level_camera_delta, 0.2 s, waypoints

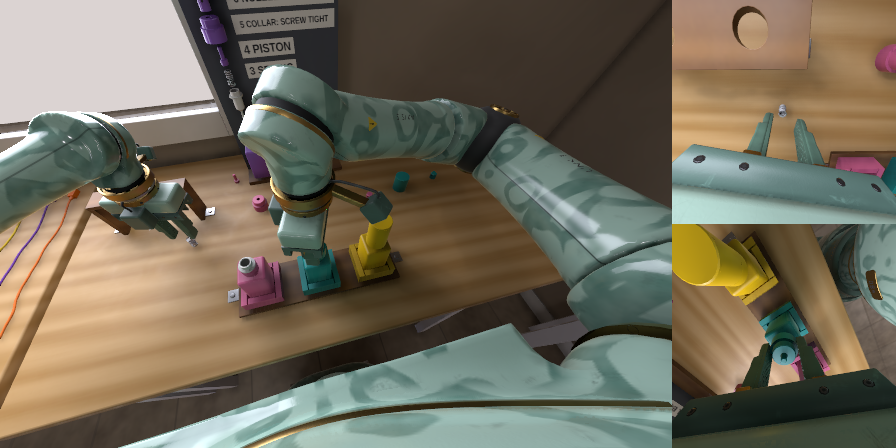R -35 320 177, 0 100 0, -9 0 -100, 35. L -317 387 249, 0 100 1, 100 0 1, 31. Base. Camera 444, 0 82 57, 100 0 0

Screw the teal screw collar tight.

R500503501500523500465 L500500501 B500500500
